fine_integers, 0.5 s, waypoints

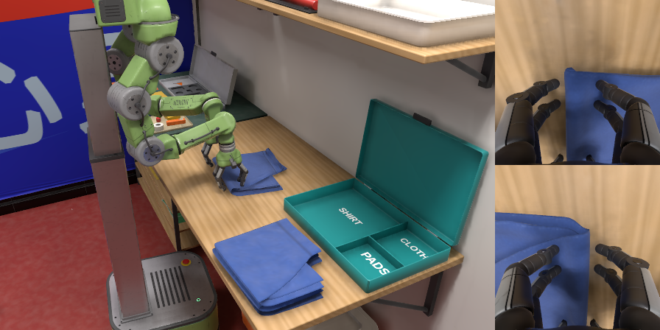R 311 -125 25, 7 0 -100, -100 1 -7, 54, tips 19 -35 147, 18 35 147, -18 35 147, -18 -35 147. L 314 73 25, 7 0 -100, 100 -1 7, 54, tips 18 35 147, 18 -35 147, -18 -36 147, -18 35 147. Base. Camera -97 -1543 920, 28 83 -48, 95 -32 -1
31085,-12487,2464,-21753,21936,-809,5402,1850,-3485,14655,1842,3517,14669,-1842,3506,14667,-1842,-3505,14656,31439,7317,2465,21908,21740,771,5421,1833,3493,14686,1842,-3527,14689,-1842,-3554,14673,-1842,3531,14663,0,0,0

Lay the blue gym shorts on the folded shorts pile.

31117,-12524,1654,-21756,21928,-810,5367,1850,-3553,14697,1842,3545,14668,-1842,3533,14666,-1842,-3520,14644,31474,7402,1671,21911,21722,770,5386,1833,3552,14706,1842,-3545,14705,-1842,-3579,14693,-1842,3593,14718,-9,2,0
